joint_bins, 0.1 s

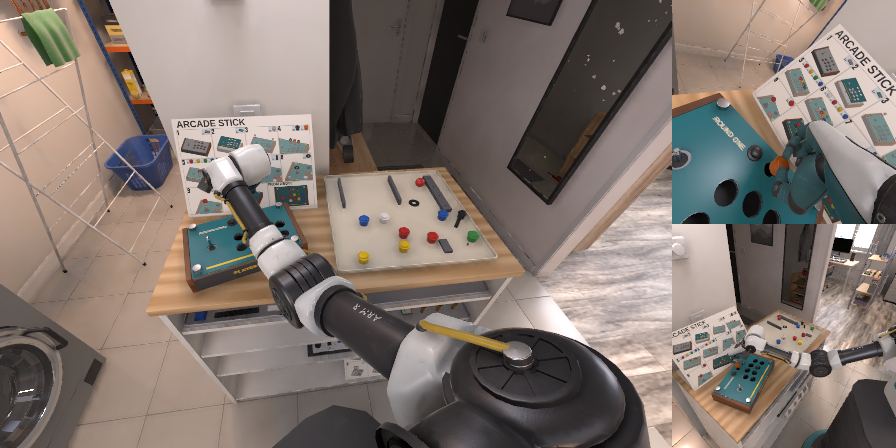R joints 55 -1 57 -1 -72 1, 703 -221 97, 0 0 -100, 100 0 0, 6, tips 18 32 107, 18 60 108, 6 45 63, -10 42 56, -22 41 51. Torso joints 364. Base. Head -38 42. Camera 72 -54 611, 57 -46 -69, -61 -79 2

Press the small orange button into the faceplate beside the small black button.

128 128 128 128 128 128 0 128 128 128 128 128 128 128 128 128 128 128 128 128 128 128 128 128 128 128 128 128
